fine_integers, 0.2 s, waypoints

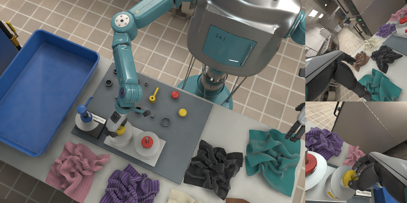R 624 -274 1061, -5 1 -100, 93 -37 -5, 32, tips 13 22 124, 24 71 126, 7 67 122. L 379 319 1243, 0 0 -100, -100 0 0, 96, tips 15 12 123, 21 -106 124, 4 -106 125. Base. Camera 868 -6 2198, -34 -16 -93, -43 90 0
62353,-27393,106101,-25746,-17420,576,3176,1291,2248,12403,2441,7136,12585,657,6712,12209,37899,31909,124308,22218,-22208,27,9600,1522,1199,12310,2117,-10568,12423,410,-10622,12529,0,0,0

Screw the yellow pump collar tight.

61859,-27777,104205,-28638,-11326,803,3585,1691,2348,12403,2422,7036,12582,657,7812,12909,38074,31792,124342,22216,-22205,0,9600,1522,1199,12310,2118,-10568,12423,411,-10622,12529,-5,1,-3
